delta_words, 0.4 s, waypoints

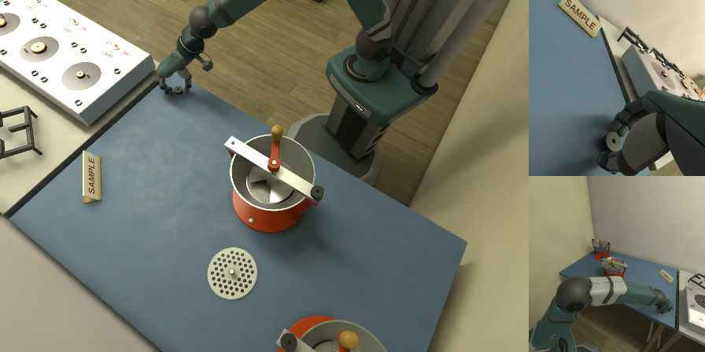R -246 721 635, 0 100 0, -98 0 -20, 36, tips 15 21 124, 21 72 125, 4 72 125. Camera 741, 3 90 43, 100 -3 0

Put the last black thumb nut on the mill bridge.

R down 1 tipaway 0 close 9t500505500i500496500m500495500
